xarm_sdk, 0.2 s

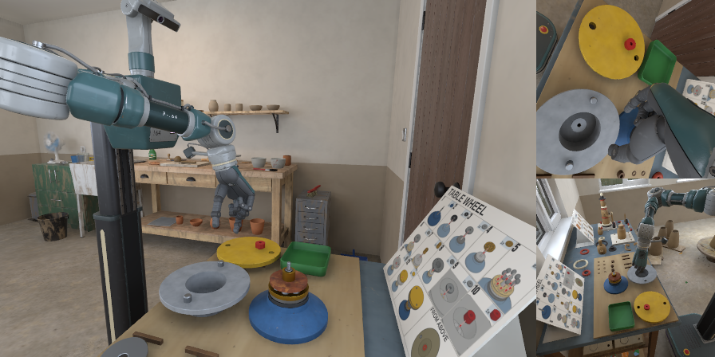R 427 -181 182, 6 -50 -86, 30 83 -46, 38, tips 15 10 125, 15 82 126, 7 44 74, -10 40 66, -21 39 59. Base. Camera 701 -738 400, -29 94 -17, 95 30 1
arm.set_servo_cartesian([426.5, -181.3, 181.7, -151.7, 11.5, 166.0])
arm.set_gripper_position(335)
arm.move_thumb(15.4, 10.0, 124.8)
arm.move_index(15.4, 82.0, 125.6)
arm.move_middle(6.7, 43.7, 74.0)
arm.move_ring(-9.7, 39.9, 65.7)
arm.move_little(-21.3, 39.1, 59.1)
base.move(0.0, 0.0, 0.0)

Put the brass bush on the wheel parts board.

arm.set_servo_cartesian([465.6, -192.1, 181.3, -158.8, 12.6, 148.0])
arm.set_gripper_position(344)
arm.move_thumb(15.3, 9.5, 124.8)
arm.move_index(15.3, 83.0, 125.7)
arm.move_middle(6.9, 43.7, 74.3)
arm.move_ring(-9.8, 39.7, 65.7)
arm.move_little(-21.9, 39.1, 59.6)
base.move(0.0, -0.1, 0.0)
